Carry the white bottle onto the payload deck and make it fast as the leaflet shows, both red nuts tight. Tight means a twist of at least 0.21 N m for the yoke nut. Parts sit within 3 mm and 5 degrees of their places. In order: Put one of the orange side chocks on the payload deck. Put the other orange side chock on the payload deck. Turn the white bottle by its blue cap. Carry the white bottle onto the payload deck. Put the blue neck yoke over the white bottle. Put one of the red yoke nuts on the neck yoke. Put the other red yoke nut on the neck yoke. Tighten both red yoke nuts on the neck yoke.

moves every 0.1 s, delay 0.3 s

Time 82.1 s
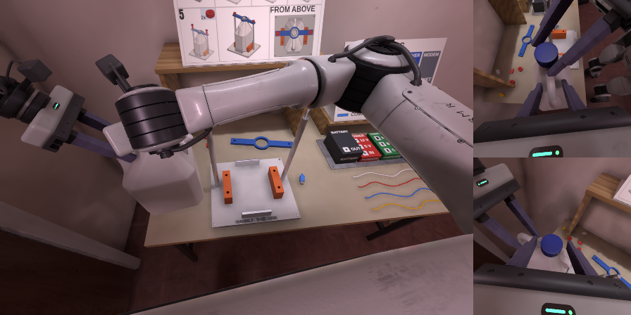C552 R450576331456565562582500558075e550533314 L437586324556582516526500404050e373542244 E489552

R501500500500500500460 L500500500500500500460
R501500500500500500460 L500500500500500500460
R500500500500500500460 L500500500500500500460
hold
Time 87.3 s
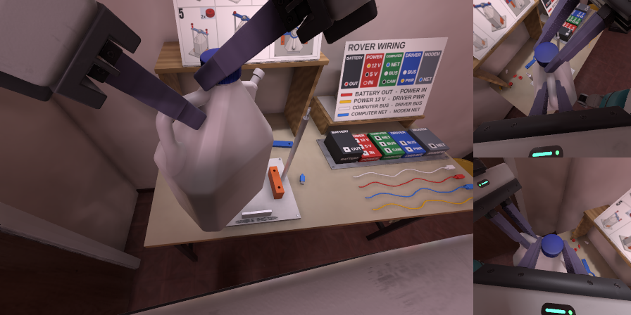C552 R495529310431566528539501592050e600527304 L489538298539582542573500432019e389504260 E489552

R513494513503490502500e511512492 L515499509502490500500e523486510
R511496513503490502500e508511494 L514500509501489500500e523489510
R510497514502490502500e505510496 L512501510501489500500e523490509
R509498514502490502500e502510497 L511502510501490500500e522491507
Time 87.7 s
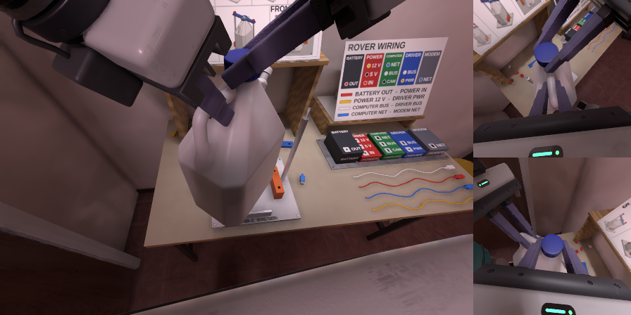C552 R502531315427566517524501597050e607534300 L497541302532582547583500445019e400497266 E489552

R508498514502490502500e500508499 L510502511501490500500e522492507
R506499514503490502500e498508500 L509503510502489500500e523493507
R506499513502490502500e497507502 L509504510502489500500e523495507
R505500513502490502500e496507502 L508504510501490500500e523496506
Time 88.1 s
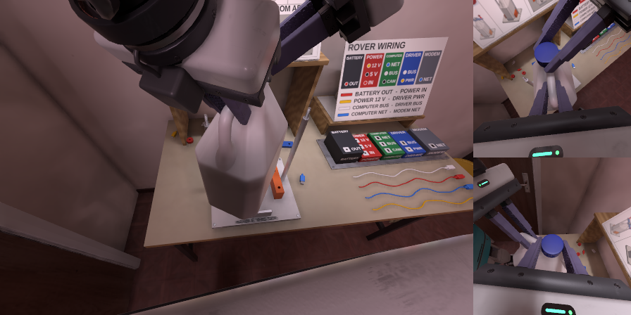C552 R505536321425566504507502600050e609540298 L503545307523583551591500459019e411493271 E489552

R505500512502490503500e494506503 L508505509501489500500e523497506
R505500511502490503500e493506504 L508505508502489500500e525497505
R505501510502490503500e493505504 L508505508502489500500e525498505
R505501510502490503500e492503505 L508505507501489500500e525499505
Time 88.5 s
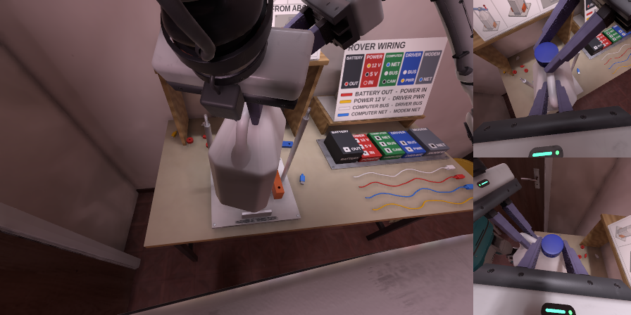C552 R508541326426566492491502600050e607544299 L508551313515583554597499474019e421492274 E489552

R504501509502490502500e491502505 L508505507501489500500e525499504
R504501508502490502500e491502505 L508506506502489500500e525500503
R504500507502490503500e491501505 L507505505502490500500e524501503
R503499506502491503500e492500504 L506503504501491501500e522502502
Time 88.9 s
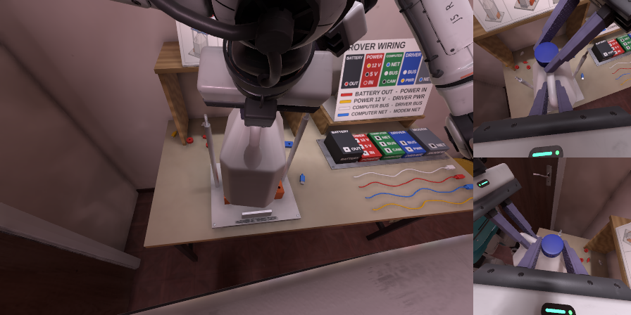C552 R510547331428566480475502597050e603547301 L512557317505583556600500491019e432492278 E489552

R502496505502493503500e493499504 L505501502501493501500e518501501
R502494503502495503500e495499503 L503499501502494500500e514501501
R501492502502496503500e496498502 L502496500502496500500
R500490501e498498501 L501495498
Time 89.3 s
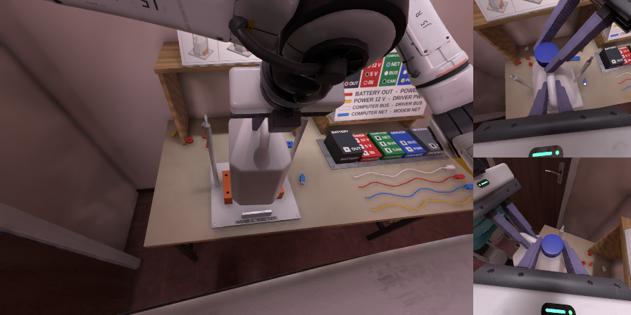C552 R512553334431566469461502592050e598548304 L516562321497583556600500505019e443494279 E489552

Re499498501 L499493497501498500500
hold
hold
R499486500502500503500
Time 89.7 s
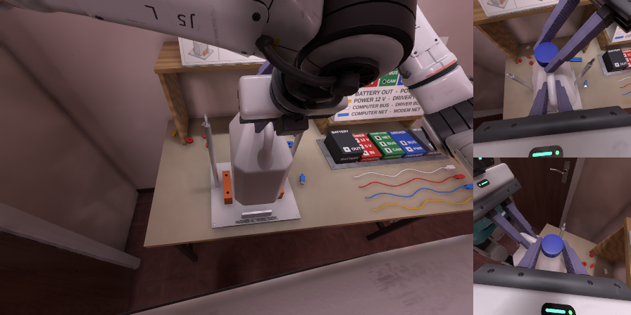C552 R513555335433566466457502590050e596549304 L517565322495583556600500510019e447495280 E489552

R499486500 L499491497
hold
R499487500 L498492497
R498488501 L498493498
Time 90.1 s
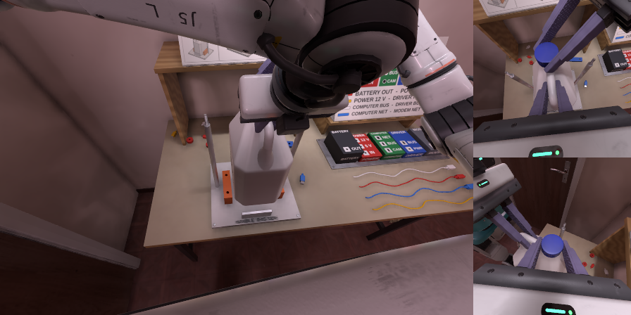C552 R512555335433566466456502590050e596549305 L517565322494583556599500510019e447495280 E489552

R497490502 L497495499
R497491503 L497496499
R497493502 L497498499
R497495502 L497499499
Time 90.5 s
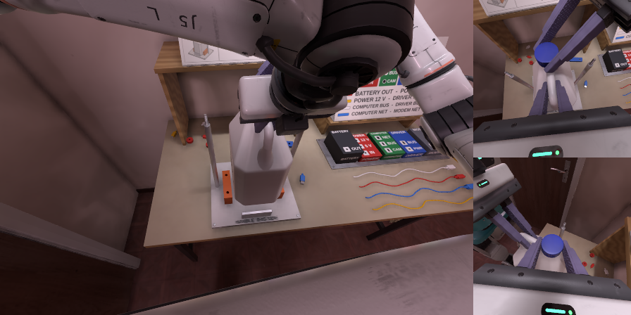C552 R512556335433566466456502590050e596549305 L517565322494583556599500510019e447495280 E489552

R498496501 L497501498e501501501
R498497501 L498502497e502501501
R499498500 L499503497e503502501
R500499500 L499504496e503502501
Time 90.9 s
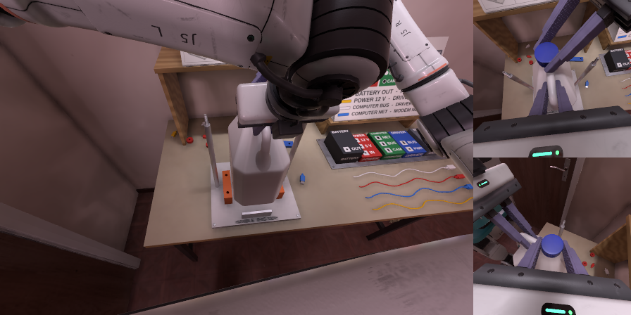C552 R512559336433566466456502590050e595550305 L516568323494583556599500511019e447497281 E489552

R499498500 L499503496e502502501
R499496500 L498501497e502502501
R499493500 L498498497e502501500
R499491500 L498496497e502500500
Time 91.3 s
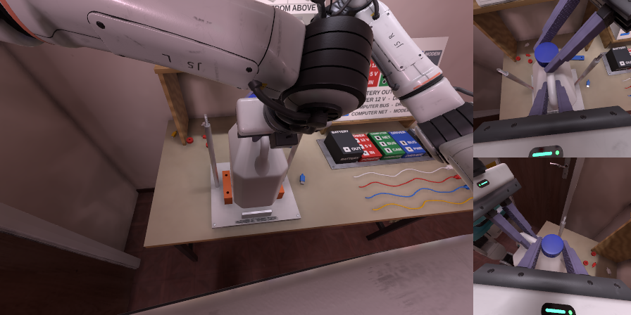C552 R512565336433566466456502590050e596553304 L516574323494583556599500510019e447499282 E489552

Le501498499
hold
hold
hold
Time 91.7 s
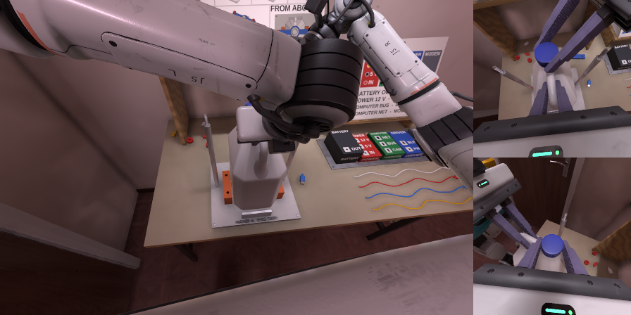C552 R511568336433566466456502590050e596554303 L516577324494583556599500510019e448500283 E489552

R499487500 L499492497
R499488500 L499494497
R499491500 L499496496
R499492499 L498497496
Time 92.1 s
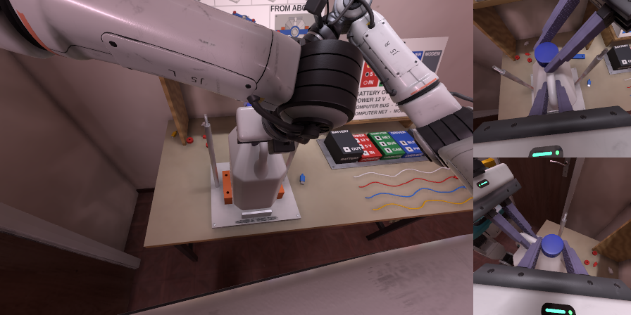C552 R511567336433566466456502590050e596554303 L516577324494583556599500510019e448500283 E489552

R499493499 L498498496
R499492500 L498497497
R499491501 L498496497
R499489500 L498495497
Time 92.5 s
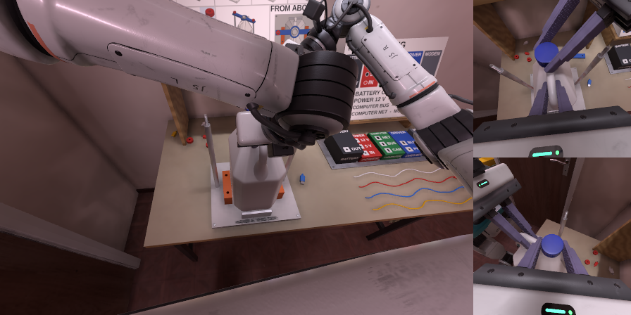C552 R512570336433566466457502590050e597555303 L516579323494583556599500510019e448501283 E489552

R499488500
R499487500 L499492497
R500489501502500502500 L499493498
R500491501 L499494498
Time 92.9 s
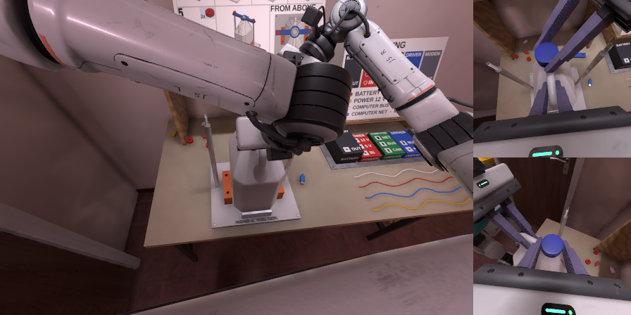C552 R511572336433566466456502590050e597556302 L516581323494583556599500510019e448502283 E489552

R500492501501500501500 L499494498501500500500
R501494501 L500494498
R501495499 L500495497
R501495498502500500500 L500496495501500501500
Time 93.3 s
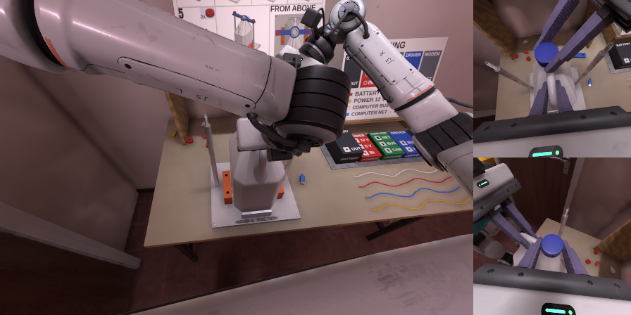C552 R512572336433566466456502590050e597556302 L516582324494583556599500510019e448502284 E489552

R501496497502500500500 L500496494502500501500
R500502496502500501520 L500502496501500501523
L500501498501500501500
hold
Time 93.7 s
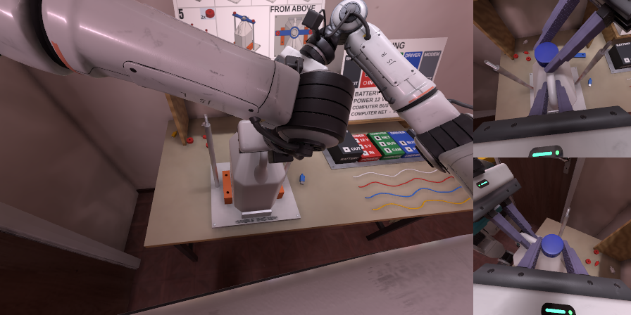C552 R512573336433566466456501590050e598557302 L517582323494582557599500511019e449503284 E489552

hold
hold
R499501498500500500500
hold
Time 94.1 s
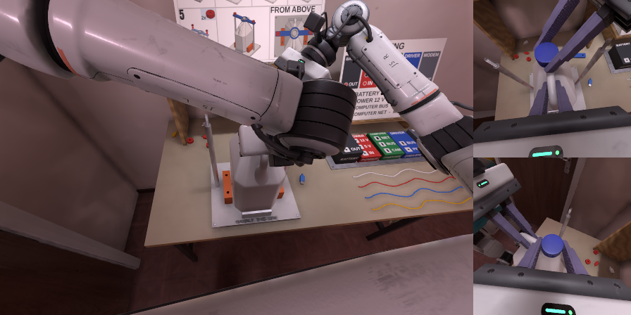C552 R512573336433567468456500590058e599557302 L517582323494581558599500511025e450503285 E489552

L499501500
hold
hold
R500500500
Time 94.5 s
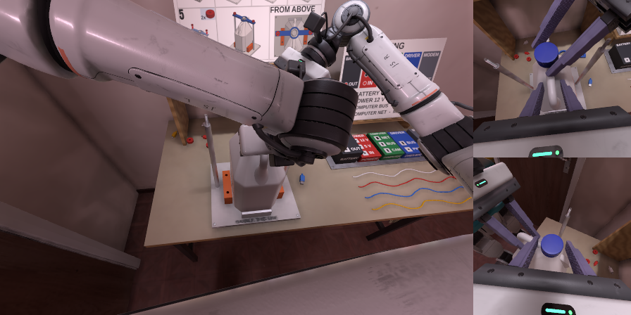C552 R512573336433567468457499590070e599557302 L517583323493581558599501511042e451503285 E489552

hold
R501497501 L500496499
R503493502 L500492497
R506488503 L500486494
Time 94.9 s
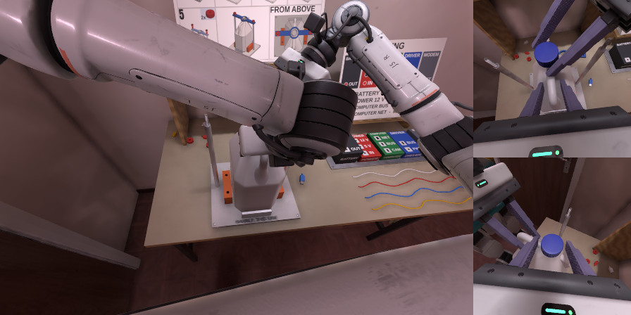C552 R512573336433567468457499590070e599557302 L517583323493581558599501511042e451503285 E489552

R509484504 L501481492500500499500
R513480507499501500500 L499475491500501499500e493485493
R515479511499503500534 L497471491500503500500e489482492
R516483516500506501500 L492467493499505500500
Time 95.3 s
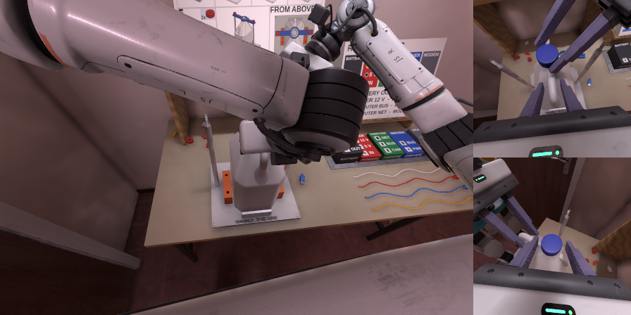C552 R514570337433566468457499590070e599556302 L517578321493581558599501510042e450501284 E489552

R517488521500509501500 L487464496499508500500
R518494525499512501500 L484461500500510500500
R518498528499514501500 L483459502500510500500
R519503529500516501500 L485457502501509500500
